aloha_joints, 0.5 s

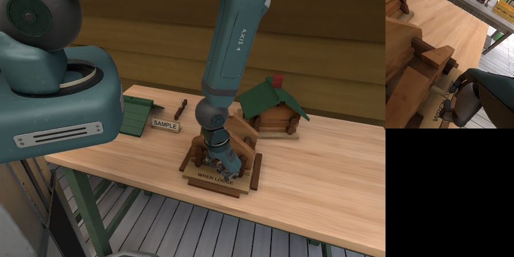R joints 3 60 131 -25 47, 387 21 867, -19 45 -87, 65 -61 -45, 9, tips 17 30 107, 18 64 108, 6 43 74. Torso joints 834. Base. Camera 132 -428 1375, 30 76 -57, 93 -35 2
[0.044, 1.052, 2.283, -0.435, 0.813, 0.09, 0.017, 0.030, 0.107, 0.018, 0.064, 0.108, 0.006, 0.043, 0.074, 0.834, 0.000, 0.000, 0.000]

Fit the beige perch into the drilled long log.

[0.022, 1.038, 2.320, -0.459, 0.835, 0.09, 0.017, 0.029, 0.107, 0.018, 0.064, 0.108, 0.006, 0.044, 0.073, 0.834, 0.000, 0.000, 0.000]
